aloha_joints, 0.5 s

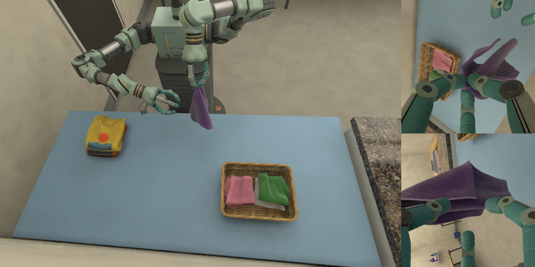R joints 96 40 -88 107 -67 35 -7, 508 30 1064, 14 91 -40, -55 -27 -79, 50, tips 0 -33 146, 28 16 147, -29 17 147. L joints 144 30 -108 99 -99 99 -100, 499 135 1200, 47 0 -88, -62 -72 -33, 4, tips 0 8 146, 7 -6 147, -11 -7 145. Torso joints 280. Base. Camera 1082 250 1835, -49 -10 -87, -9 99 -7
[2.515, 0.516, -1.892, 1.735, -1.726, 1.721, -1.743, 0.03, 0.000, 0.008, 0.146, 0.007, -0.006, 0.147, -0.011, -0.007, 0.145, 1.679, 0.698, -1.541, 1.871, -1.171, 0.618, -0.129, 0.35, 0.000, -0.033, 0.146, 0.028, 0.016, 0.147, -0.029, 0.017, 0.147, 0.280, 0.000, 0.000, 0.000]

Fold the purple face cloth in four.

[2.516, 0.517, -1.892, 1.736, -1.725, 1.722, -1.744, 0.27, 0.000, -0.023, 0.123, -0.028, 0.017, 0.110, 0.023, 0.013, 0.114, 1.599, 0.609, -1.467, 1.769, -1.113, 0.642, -0.253, 0.35, 0.000, -0.033, 0.146, 0.029, 0.016, 0.146, -0.029, 0.017, 0.146, 0.280, 0.000, 0.000, 0.000]
